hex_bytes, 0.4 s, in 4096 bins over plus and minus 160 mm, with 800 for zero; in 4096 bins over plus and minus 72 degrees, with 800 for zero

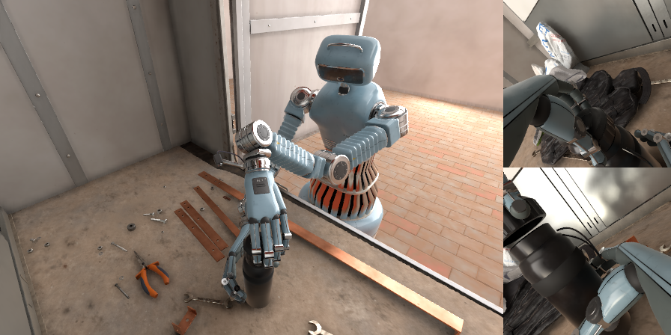R 9 598 370, 70 24 -67, -69 0 -72, 108, tips 16 26 127, 25 151 127, 7 152 128, -11 152 123, -28 154 105. L 9 457 369, 1 100 0, -14 0 99, 68, tips 17 -50 129, 25 -134 128, 6 -135 127, -11 -129 122, -28 -132 106. Camera 668, -1 56 83, 100 1 0

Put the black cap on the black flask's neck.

8127FF8758008008000008008008008008008008008008008008008008008008008067FF8047FA8037FC813800800800800800800800800800800800800800800800
